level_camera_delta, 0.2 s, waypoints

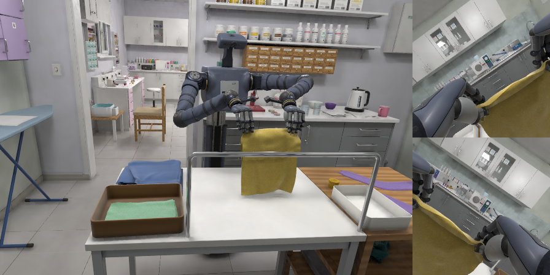R 197 304 1064, 20 85 -49, 17 -52 -84, 0, tips 15 37 125, 23 54 127, 2 49 126, -12 44 120, -28 49 109. L 378 304 1083, -8 85 -52, -3 52 85, 2, tips 16 -35 125, 21 -51 126, 5 -53 126, -12 -44 121, -28 -49 109. Base. Camera 614, 1 31 95, 100 -4 0

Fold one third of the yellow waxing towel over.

R498515513499500500500t504533484i496480491m503490495r501500500l500500500 L498516513500500500498t503465483i498517492m500511495r501501500l500500500 B500500500
